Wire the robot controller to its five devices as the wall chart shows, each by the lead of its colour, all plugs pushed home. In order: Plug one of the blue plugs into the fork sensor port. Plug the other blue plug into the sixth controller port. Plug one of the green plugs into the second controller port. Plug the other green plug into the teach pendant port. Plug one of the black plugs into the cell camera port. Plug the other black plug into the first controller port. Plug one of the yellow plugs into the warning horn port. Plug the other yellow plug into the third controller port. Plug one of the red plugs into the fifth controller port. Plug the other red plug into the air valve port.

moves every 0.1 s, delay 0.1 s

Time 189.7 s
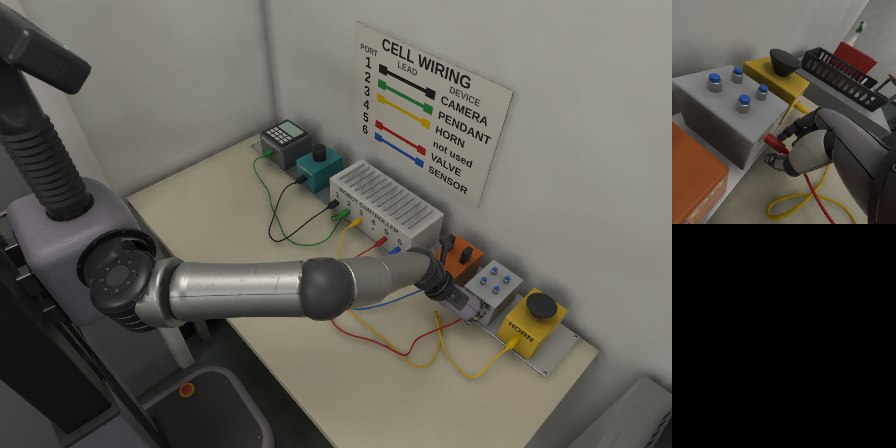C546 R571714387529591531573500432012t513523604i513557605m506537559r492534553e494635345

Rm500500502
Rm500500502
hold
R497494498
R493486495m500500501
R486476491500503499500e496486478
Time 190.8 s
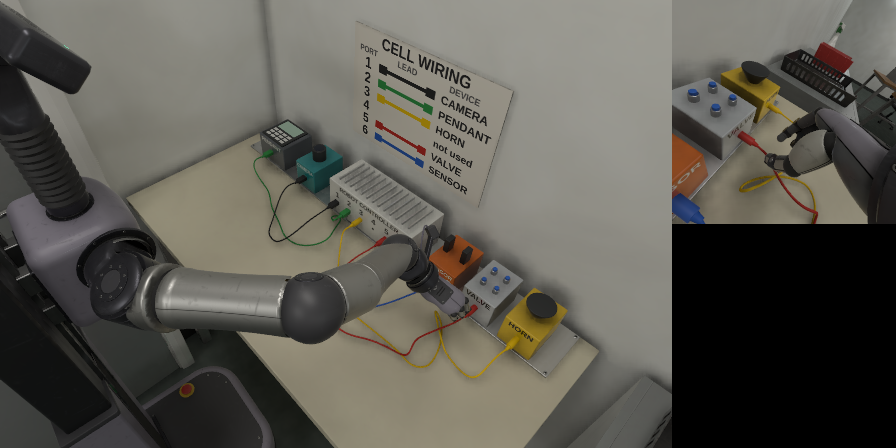C546 R555697380532590529568500426012t513522604i513557605m505537562r492533556e489625328

R438466492t500491500i500509500
R444470493t500486500i500514500
R453476494i500512500
R464481495
R475487496
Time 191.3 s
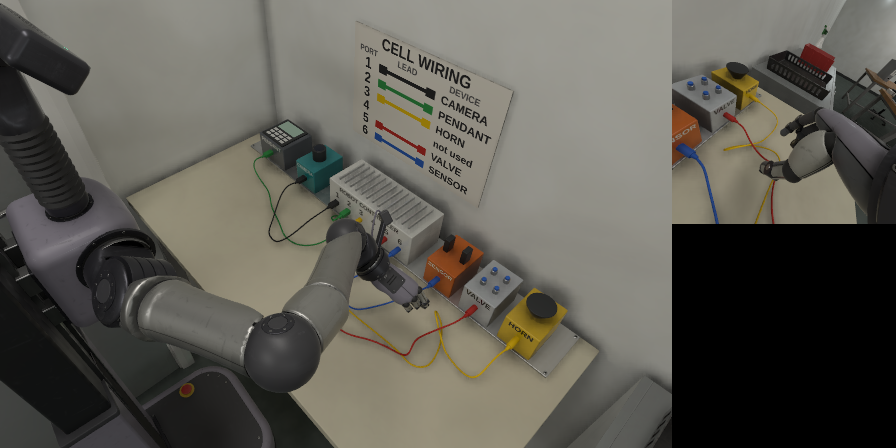C546 R533685377532590529567500426032t513509604i513570605m505537562r492533556e482625313

R484491496
R491495497
hold
R498499500
hold
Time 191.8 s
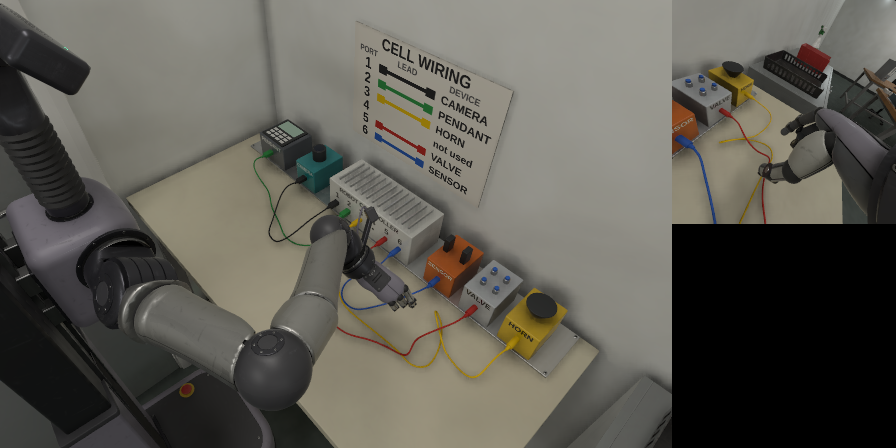C546 R529683376532590528567500426033t513508604i513571605m505537562r492533556e480626311

hold
hold
hold
hold
hold
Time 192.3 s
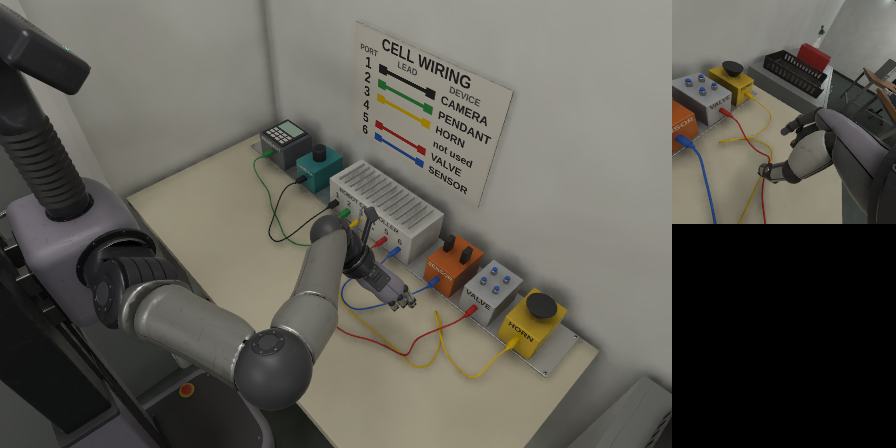C546 R529683376532590528567500426033t513508604i513571605m505537562r492533556e480626311

hold
hold
hold
hold
hold
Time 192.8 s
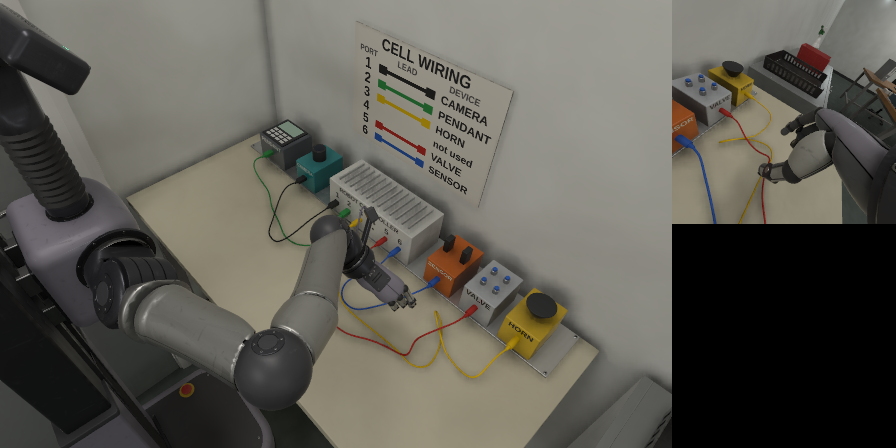C546 R529683376532590528567500426033t513508604i513571605m505537562r492533556e480626311

done
